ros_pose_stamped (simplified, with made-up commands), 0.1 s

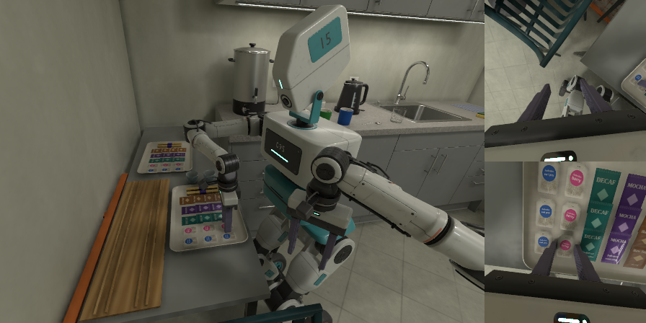R 335 -18 17, 0 0 -100, -24 -97 0, 42. L 263 308 167, 0 0 -100, 51 -86 0, 70. Base. Camera 616 592 650, -42 -77 -48, -89 46 5
right_pose: {position: {x: 0.3347, y: -0.0184, z: 0.0172}, orientation: {x: 0.992, y: -0.123, z: 0.000, w: 0.001}}
right_gripper: {position: 0.0423}
left_pose: {position: {x: 0.2634, y: 0.3082, z: 0.1666}, orientation: {x: -0.964, y: -0.265, z: 0.000, w: 0.000}}
left_gripper: {position: 0.0703}
base: {forward: 0.0000, left: 0.0000, turn_left: 0.000}

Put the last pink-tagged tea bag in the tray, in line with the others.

right_pose: {position: {x: 0.3347, y: -0.0185, z: 0.0222}, orientation: {x: 0.992, y: -0.123, z: 0.000, w: 0.001}}
right_gripper: {position: 0.0533}
left_pose: {position: {x: 0.2633, y: 0.3082, z: 0.1666}, orientation: {x: -0.964, y: -0.265, z: 0.000, w: 0.000}}
base: {forward: 0.0001, left: 0.0000, turn_left: 0.000}
